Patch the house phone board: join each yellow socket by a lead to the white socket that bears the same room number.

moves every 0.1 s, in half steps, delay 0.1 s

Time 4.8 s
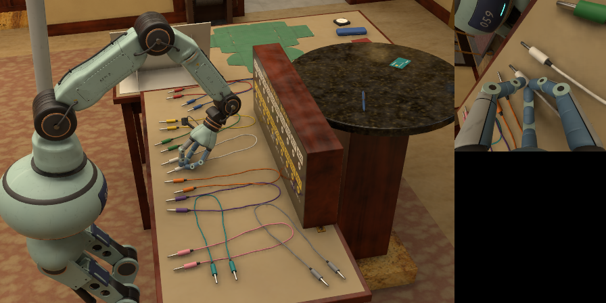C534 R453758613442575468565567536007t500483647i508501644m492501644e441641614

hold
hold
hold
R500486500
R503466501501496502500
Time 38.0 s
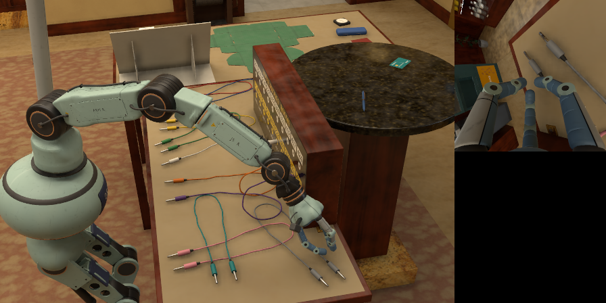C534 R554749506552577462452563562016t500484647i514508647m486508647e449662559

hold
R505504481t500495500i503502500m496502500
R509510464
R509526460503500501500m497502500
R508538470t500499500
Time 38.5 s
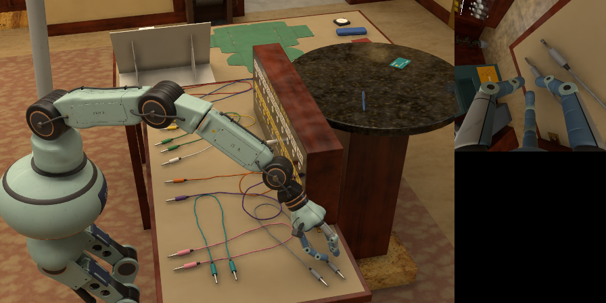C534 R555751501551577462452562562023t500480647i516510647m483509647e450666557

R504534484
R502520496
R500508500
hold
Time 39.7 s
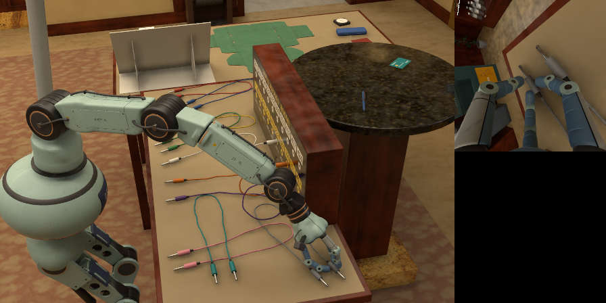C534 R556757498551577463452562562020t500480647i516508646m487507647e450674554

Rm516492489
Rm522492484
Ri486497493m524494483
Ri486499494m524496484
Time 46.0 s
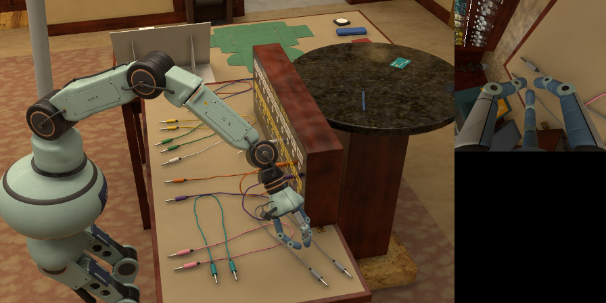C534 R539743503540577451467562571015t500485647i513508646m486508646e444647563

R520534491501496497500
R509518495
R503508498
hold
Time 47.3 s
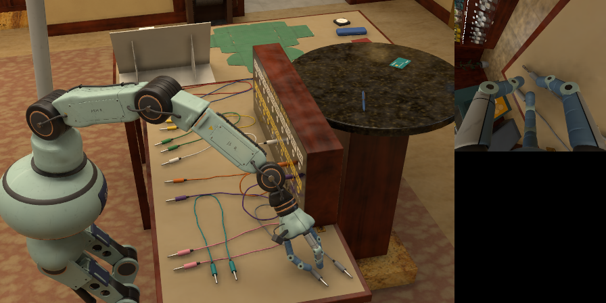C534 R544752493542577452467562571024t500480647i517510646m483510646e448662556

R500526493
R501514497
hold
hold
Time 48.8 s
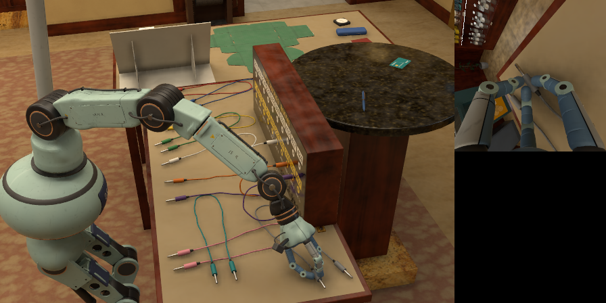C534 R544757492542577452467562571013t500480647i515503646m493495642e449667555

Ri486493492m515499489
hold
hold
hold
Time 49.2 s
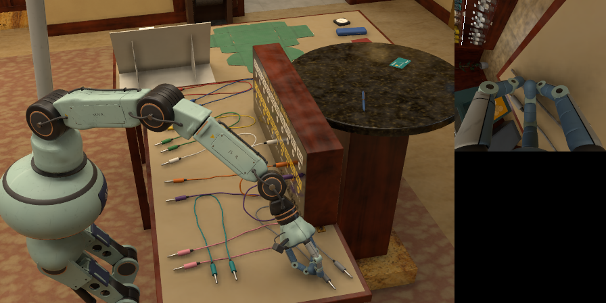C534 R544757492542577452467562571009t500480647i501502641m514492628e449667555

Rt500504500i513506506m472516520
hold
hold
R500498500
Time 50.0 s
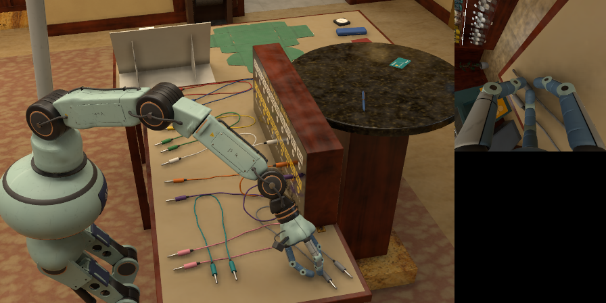C534 R544755492542577452467562571015t500484647i513507646m486508647e449665555

R493474536
R494484538m501500500
R497494530
R497498518500498500500
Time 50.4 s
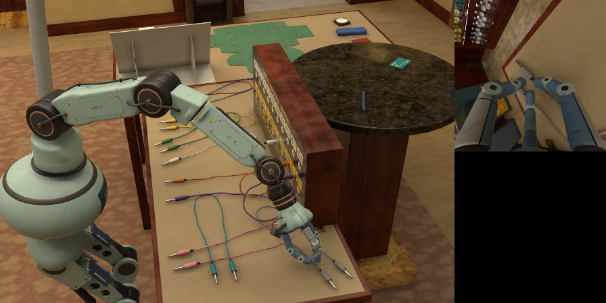C534 R543749499542577452467562571016t500484647i513507646m486508647e448658559

R498500508
hold
hold
hold
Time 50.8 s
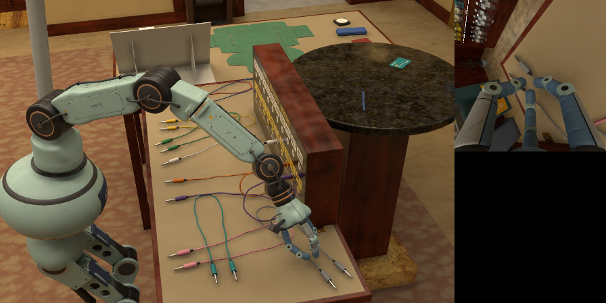C534 R543749501542577452466562571015t500484647i513507646m487508647e447656560

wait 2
R508502493491498501500
R513504486479496500500
R518514480471492498500
R522522478468490498500
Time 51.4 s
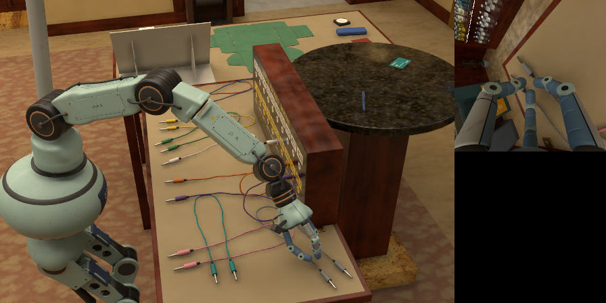C534 R544750499543574448465567565015t500484647i513507646m487508647e448658561

R518536483476490498500
R511540491485494497500
R505530497492498498500
R502518499
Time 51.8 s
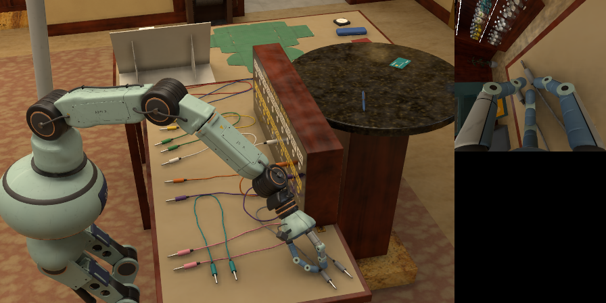C534 R547756495547563438462578551015t500484647i513507646m487508647e451667561

Rm499501500
Ri501502500
Ri501503501
Ri501504501m499504501
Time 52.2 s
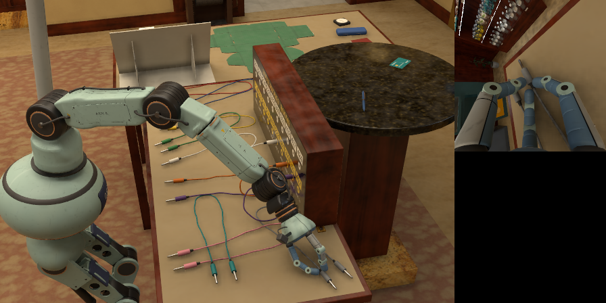C534 R548758495548562437463579549014t500484647i513506646m487506646e452669561

Rm498504501
R499508498i501505502
R499510498m498505502
R500510500501500502500i502506502
Rm498506502
Ri502507502
Ri502508502m498507502
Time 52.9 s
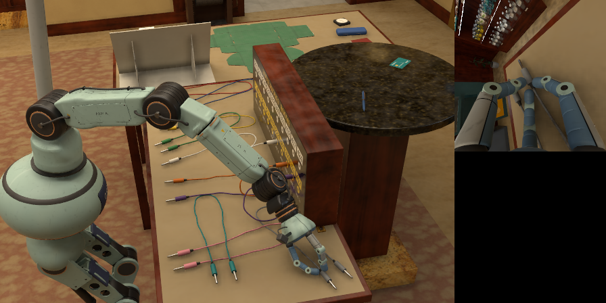C534 R548758496548562437463579549014t500484647i513505646m487505646e452669561

Ri489496497m511496497
Ri480491489m520491489
Ri482492490m518492490
Ri486498493m513498494
R499500498i487500494m512500495
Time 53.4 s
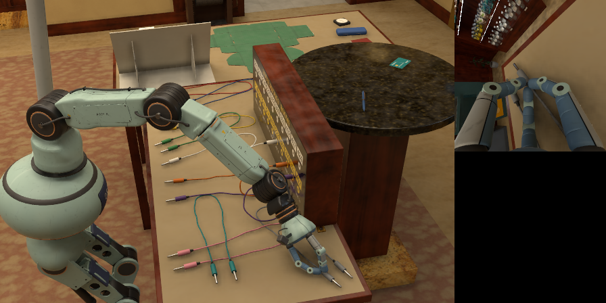C534 R548759496548562438462578549006t500483647i508500644m492500644e452669561

hold
Ri487500494m512500495
hold
hold
hold
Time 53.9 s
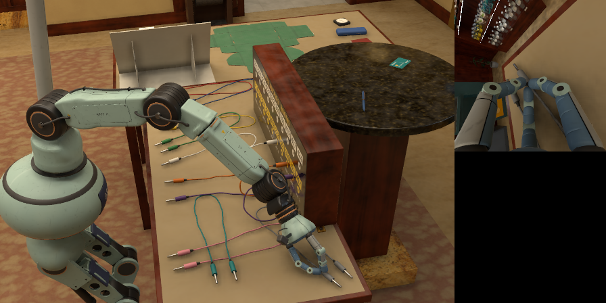C534 R548759495548562438462578549006t500483647i508501644m492501644e452669561

R498486501
R495466503498498501500
R484440516498494504500
R468424533495490507500
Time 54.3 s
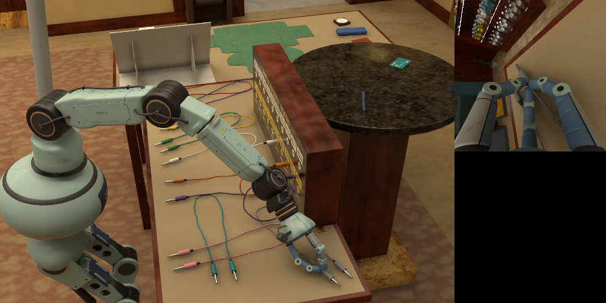C534 R547756496548562438462579549006t500484647i508501645m492502644e451666561

R448422554491484512500
R430434571486478515500
R421450583482474517500
R418464590482472517500
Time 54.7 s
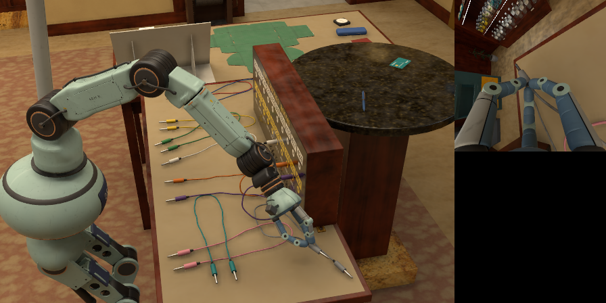C534 R537740506550561439451578539006t500484647i508501645m492502644e444644567

R421478590481472518500
R422482597479470519500
R427488596480470517500
R428490598478470513500
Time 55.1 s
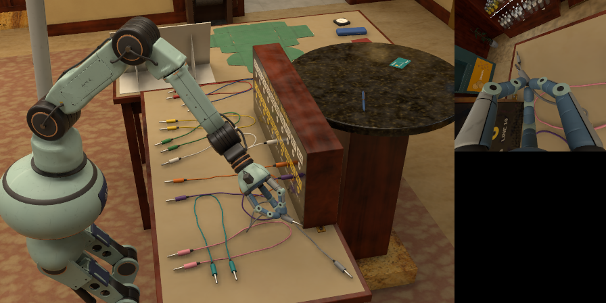C534 R520734526556559442436575515006t500484647i508501645m492502644e434627577

R431492600475468512500
R436492605475468512500
R441492609472468512500
R448494609473468509500
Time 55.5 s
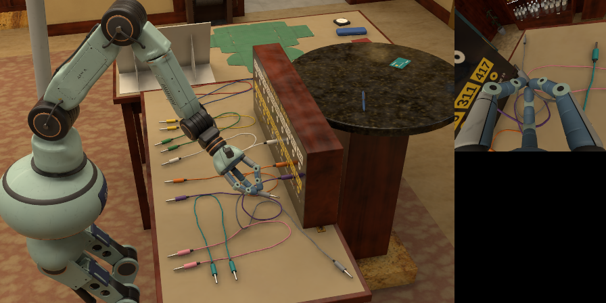C534 R506731548564555446429569486006t500484647i508501645m492502644e426619587

R455496614471466506500
R464498616470466504500
R480502616470464504500
R501508613469464502500
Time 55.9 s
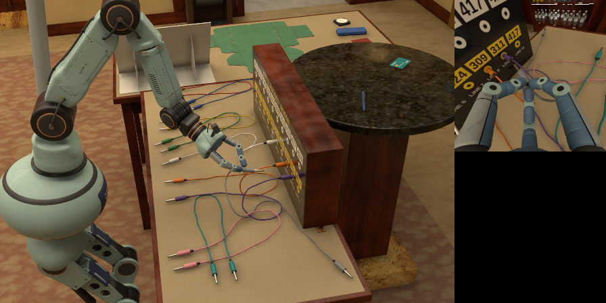C534 R496729572574547452433559455006t500484647i508501645m492502644e423617598

R533518592474470499500
R559526565480478498500
R563526533487486498500
R553522511495492499500
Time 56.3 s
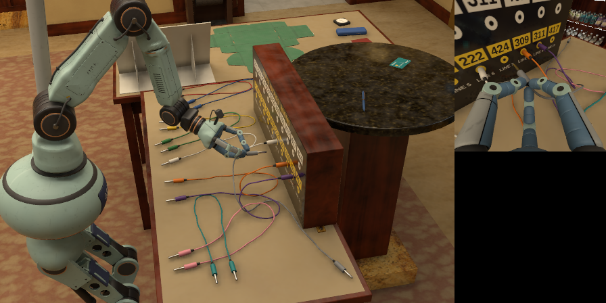C534 R502732592583538460445547431006t500484647i508501645m492502645e429624608

R532512500
R517508497
hold
hold
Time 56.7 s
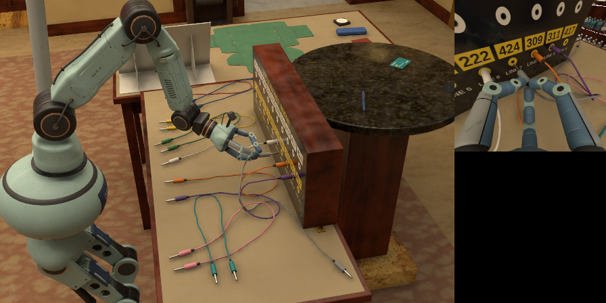C534 R510736593585537462448545428006t500484647i508501645m492502645e433629609

hold
hold
hold
R502498499501498497500
R501498497501498495500
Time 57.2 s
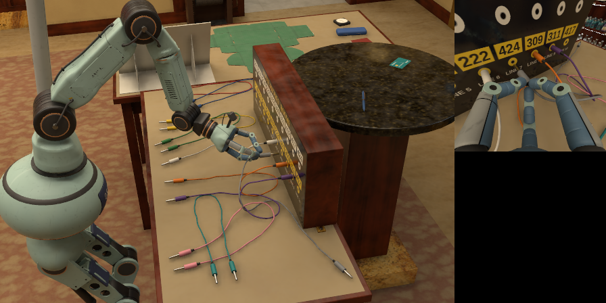C534 R510736593585537463449546428006t500484647i508501645m492502645e434629608

R501500497
R504500500
R510500501
R513500502
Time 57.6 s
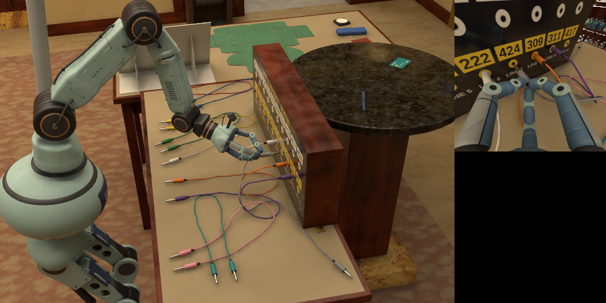C534 R511735593586535464450547427006t500484647i508501645m492502645e434630608

R513500502
R510500501
R505500501
hold
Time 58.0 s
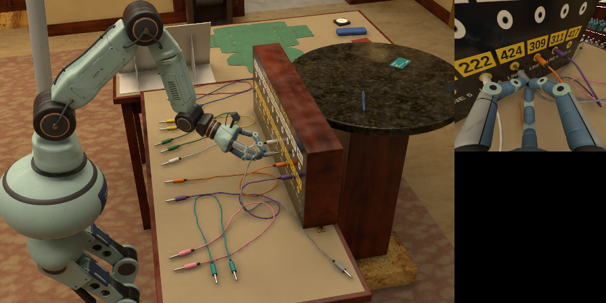C534 R514736593586535463450547428006t500484647i508501645m492502645e435630608

hold
hold
R508500502
R519498505
R525498506
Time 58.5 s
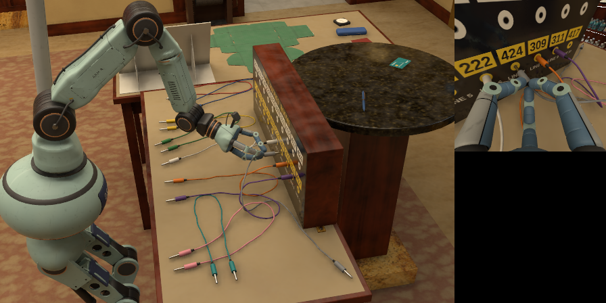C534 R514735594586535464450547427006t500484647i508501645m492502645e435630608

R526496508
R527498507
R530498508
R531500505i487495493
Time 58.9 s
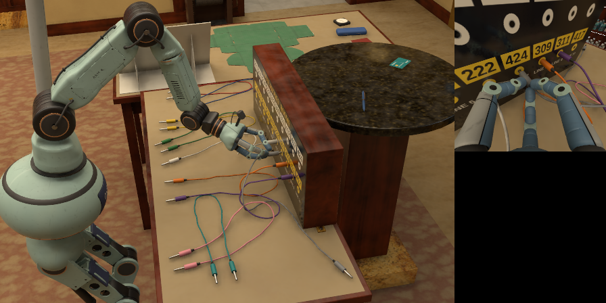C534 R518735595586535463449547428008t500484647i508504645m492505645e435631608

R524502502i487495493
hold
R513502502
hold
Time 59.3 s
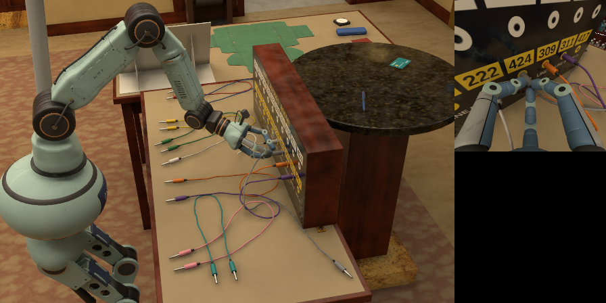C534 R521735595586535463449547428008t500484647i509505645m492506645e436632609

hold
R502502499i506503502m494502502
R492502498i507504502m493503502
R491502496i508505502m492504502
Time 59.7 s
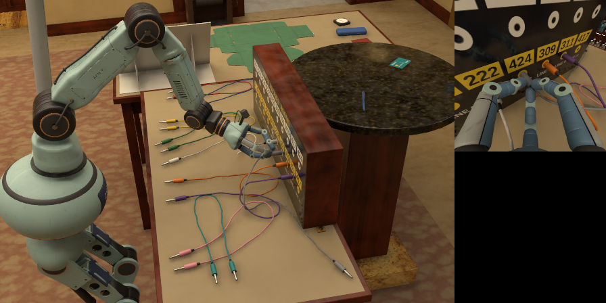C534 R521735595586535463450547428011t500484647i510506646m490506646e436632609

R492500498i504503501m496502501
R483494503i499500500m500500499
R469488511504506502500m502499499
R450480513510520506500
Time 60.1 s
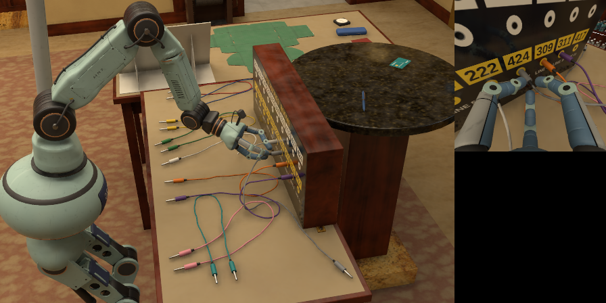C534 R517734595586535463450547428018t500484647i515509647m485508647e435631609

R431476513517534513500
R429476505526550517500
R435480496533562520500
R444486491540568521500
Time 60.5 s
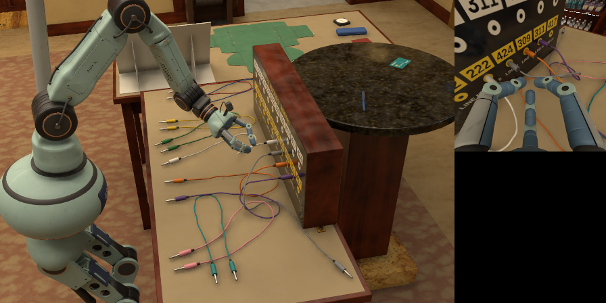C534 R503730596569549447428551453016t500484647i514508647m486508646e426622612

R452492486541570518500
R458494483542572512500
R463496480542572508500
R467498475540574502500
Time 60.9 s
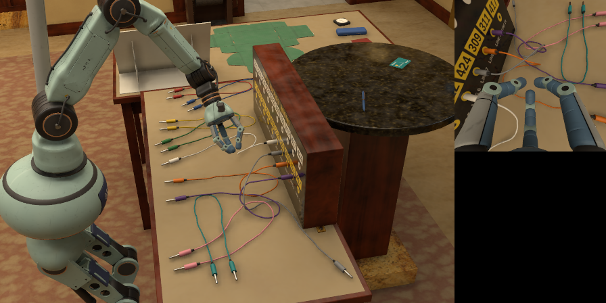C534 R492729593532573439413548511016t500484647i514508647m486508646e420617609

R468500473537574497500
R469502472534576491500
R472504472527578487500
R475508473518578483500
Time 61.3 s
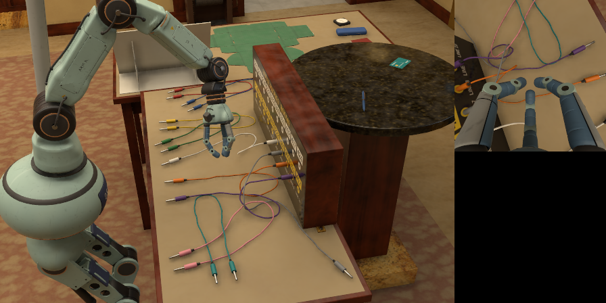C534 R484729588505587451438541567016t500484647i514508647m486508646e420615603

R478510474510578482500
R480510474503580482500
R481512476495578484500
R481516476491578489500
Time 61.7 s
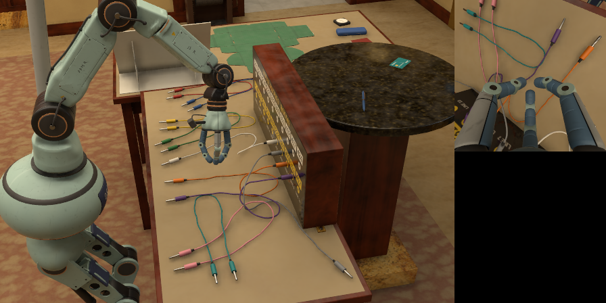C534 R479731583490590458492542591016t500484647i514508647m486508646e421615599

R482518478486578492500
R485520479482580497500
R488524479482578501500
R487530478482580506500
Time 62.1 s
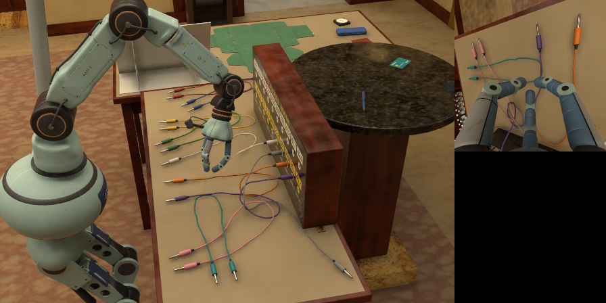C534 R474735578470586459544550574016t500484647i514508647m486508646e428621597

R484534477483578510500
R484540477485570514500
R482546478488564516500
R483546482494546513500
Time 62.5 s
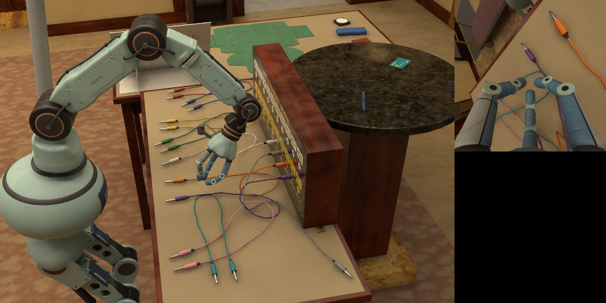C534 R470743574443578474571563533016t500484647i514508647m486508646e440634592

R484540488498528508500
R488528495499512503500
R494516497498504501500
R497506499
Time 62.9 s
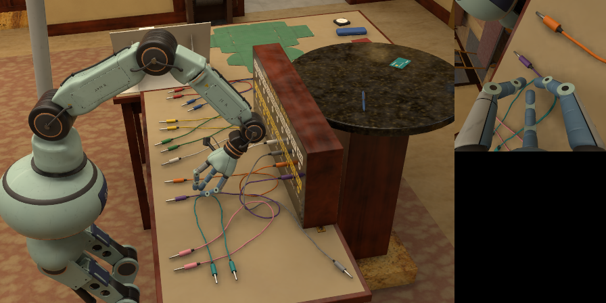C534 R467750572435574484572567518016t500484647i514508647m486508646e446642587

hold
hold
R500500500
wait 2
R487500501
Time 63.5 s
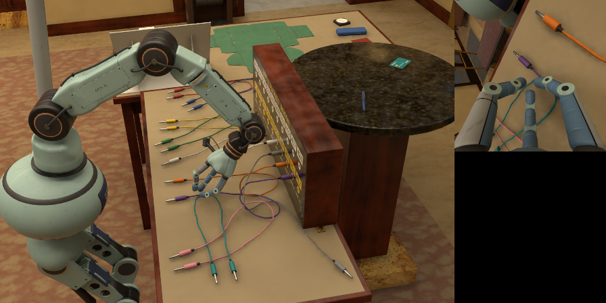C534 R467751572435574483572567518016t500484647i514508647m486508646e446643587

R470502504
R456508505502502499500
R452518505
R464528502
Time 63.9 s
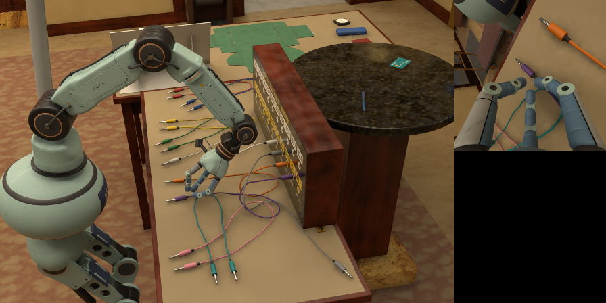C534 R460752573435574484572567518016t500484647i514508647m486508646e444640587

R479534503
R491528501
R497516499
hold
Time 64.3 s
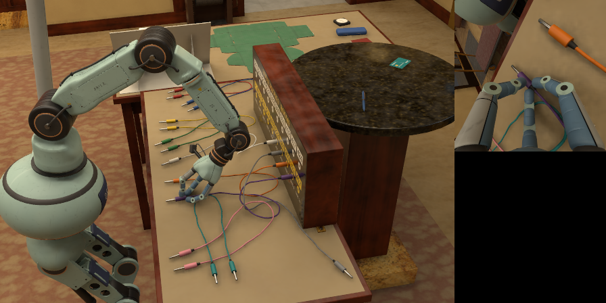C534 R456757573435574484572567518012t500484647i512504645m487504645e445641587

Ri502506502m498505502
R497508499t500501500m498506503
Ri503507503m498507503
Ri489497497m512497497
Ri480493490m520493490
Ri481494490
Rt500504499i485497492m515497492
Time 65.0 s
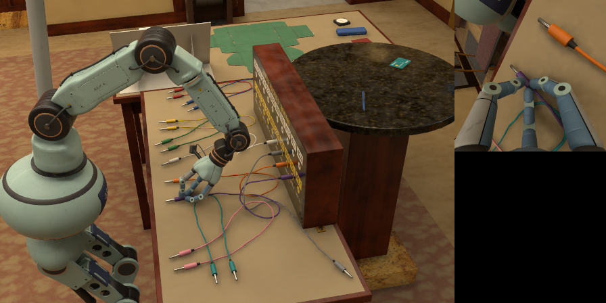C534 R456758573435574484572567518008t500482647i509502644m491502644e445641587

Rt500505498
Ri486498493m514498493
hold
hold
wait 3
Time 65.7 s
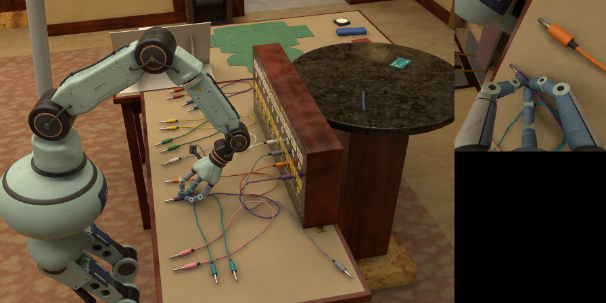C534 R456758573435574484572567518008t500482647i509501644m491501644e445641587

hold
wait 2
R502488499
R503470501500496500500
R505442504503486501500
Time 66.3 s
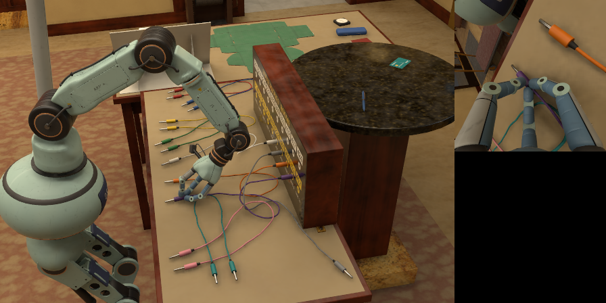C534 R456756573435574484572567518007t500484647i509501644m491501644e445641587

R508420509506474503500t500501500
R515412514510456506500
R521418520512440509500
R523434524512432512500
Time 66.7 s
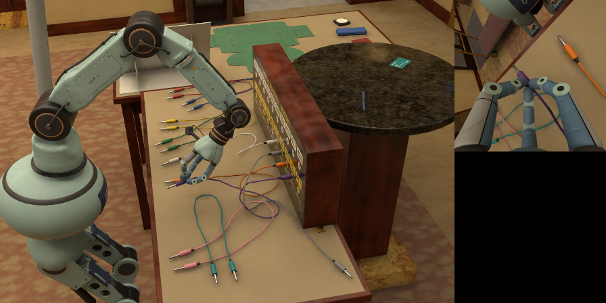C534 R459740575439574472563567540007t500484647i509501645m491501645e438631591

R525446523513426514500
R526454524510424517500
R526458524508424518500
R526464524507424519500
